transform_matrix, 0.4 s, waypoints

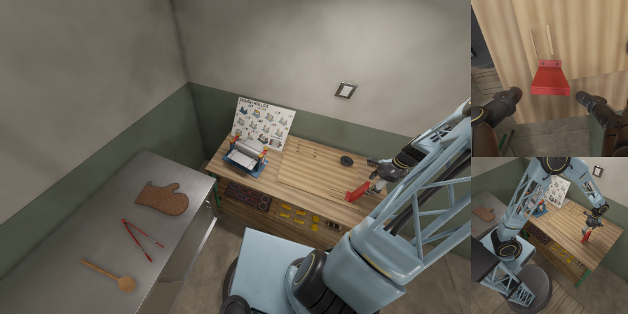R 593 -321 1049, 0 0 -100, 94 -35 0, 84, tips 0 -55 176, 30 123 159, 0 52 178, -30 124 158. Base. Head 17 52. Camera 12 248 1767, 59 17 -79, 29 -96 1
matrix: 0.347 0.938 0.003 0.593 0.938 -0.347 0.004 -0.321 0.005 0.002 -1.000 1.049; gripper: 0.084; thumb: 0.000 -0.055 0.176; index: 0.030 0.123 0.159; middle: 0.000 0.052 0.178; ring: -0.030 0.124 0.158
base: 0.000 0.000 0.000
head: 0.289 0.901

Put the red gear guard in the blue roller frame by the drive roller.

matrix: 0.342 0.939 0.011 0.594 0.939 -0.343 0.013 -0.321 0.016 0.006 -1.000 1.018; gripper: 0.085; index: 0.030 0.126 0.156; middle: 0.000 0.053 0.178; ring: -0.030 0.125 0.157
head: 0.287 0.901
